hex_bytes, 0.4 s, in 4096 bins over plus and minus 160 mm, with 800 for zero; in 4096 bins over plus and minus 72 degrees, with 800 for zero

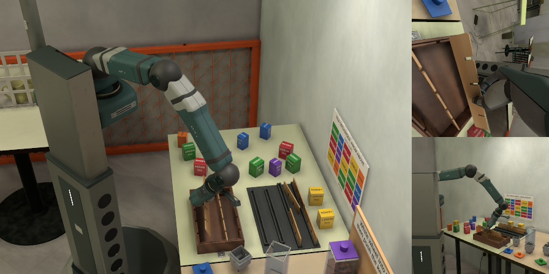R -22 1244 1280, 15 77 62, -94 31 -16, 0, tips 16 40 124, 21 54 125, 4 53 125. Base. Camera 1356, -1 60 80, 100 2 0

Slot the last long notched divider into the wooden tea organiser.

87E84A8A3800807803FFF800800800800800800800800800800800800
